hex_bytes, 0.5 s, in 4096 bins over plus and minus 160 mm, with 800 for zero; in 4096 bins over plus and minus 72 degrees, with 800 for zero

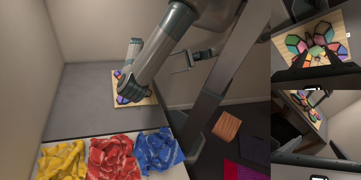R 300 634 959, -91 41 3, -27 -66 71, 128. L 22 639 751, 0 100 0, -6 0 -100, 78. Base. Camera 691, 3 69 72, 100 -5 0

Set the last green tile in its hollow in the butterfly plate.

8037FC7F7800800800000B459D386A7FF7FD6B0716800800800
